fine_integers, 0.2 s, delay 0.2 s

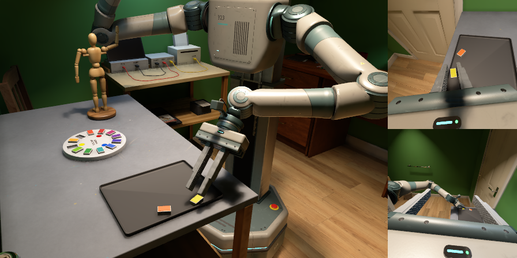R 410 -116 530, 28 93 -22, 95 -31 -10, 128. L 705 295 50, 75 3 -66, 4 -100 0, 26. Base. Camera 1177 674 495, -70 -58 -42, -64 77 1
41038,-11610,53039,-16437,-11024,-12197,12800,70456,29516,4977,-28467,-549,-12894,2581,0,0,0

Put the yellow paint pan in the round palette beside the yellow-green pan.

41040,-11596,53036,-16443,-11022,-12187,12800,70591,29493,3057,-28470,-553,-12891,2581,0,-4,2
